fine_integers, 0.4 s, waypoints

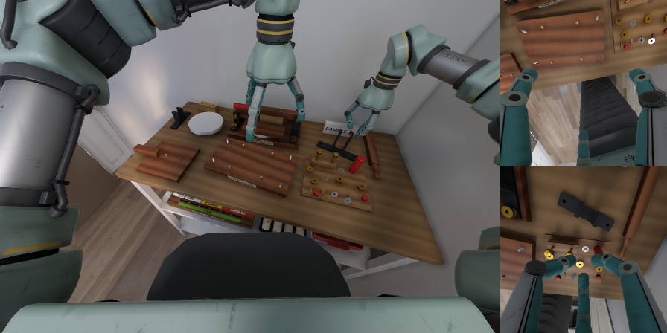R 577 -389 186, -1 0 -100, -63 -77 0, 28, tips 0 -22 146, 19 11 147, -19 11 147. L 451 -49 323, 0 0 -100, 0 -100 0, 142, tips 0 82 147, 71 -41 147, -71 -41 147. Base. Camera 104 -4 553, 64 -1 -77, -1 -100 0
57657,-38876,18588,-29571,10581,173,2758,0,-2161,14631,1893,1095,14691,-1894,1096,14690,45058,-4855,32313,-31407,-22,24,14210,0,8202,14656,7110,-4105,14652,-7110,-4104,14652,0,0,0

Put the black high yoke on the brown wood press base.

63043,-43094,12716,-29890,9696,67,2734,0,-2152,14632,1894,1057,14706,-1895,1058,14705,45062,-4866,32304,-31419,-25,15,14210,0,8202,14656,7110,-4105,14652,-7110,-4104,14652,0,1,0
